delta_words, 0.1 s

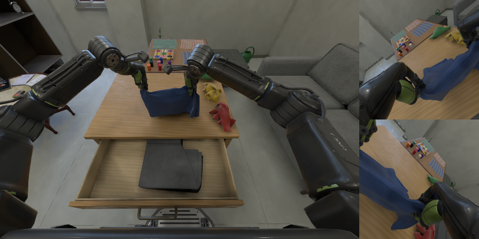R 46 384 489, 7 100 1, -14 0 99, 3, tips 16 28 124, 21 47 125, 3 45 125, -12 46 122, -28 87 110. L -155 361 478, 13 99 -3, -14 -2 -99, 0, tips 10 -42 121, 22 -49 125, 4 -61 123, -12 -56 120, -28 -86 110. Base. Head 0 50. Camera 1336, 0 77 64, 100 0 0

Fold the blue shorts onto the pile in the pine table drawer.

R up 6 near 8 tipaway 1 close 3t504535485i497480490m502493495r500501500l500501500 L up 6 near 9 tipaway 1t509478488i496521490m500502499r500500500l500500500 B463502501
